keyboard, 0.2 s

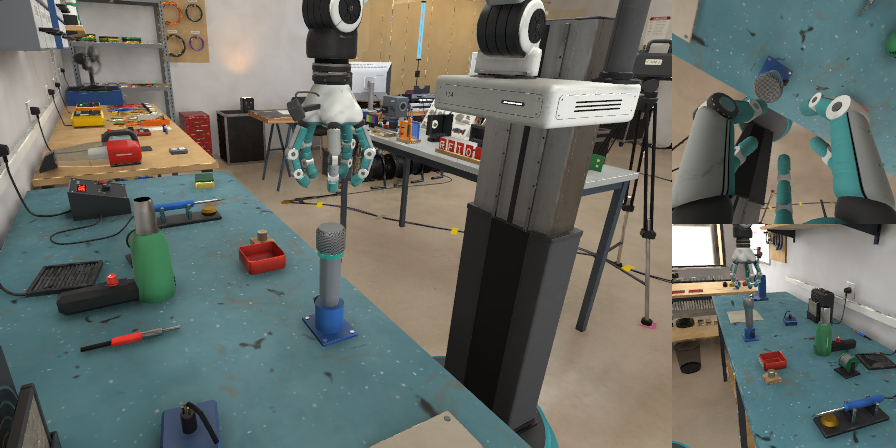R -7 193 695, 0 100 1, -11 -1 99, 72, tips 0 -45 147, 41 -13 147, 25 35 147, -25 35 147, -41 -13 147. Camera 468, 1 37 93, 100 -2 0

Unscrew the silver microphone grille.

> d5 f20 s30 e19
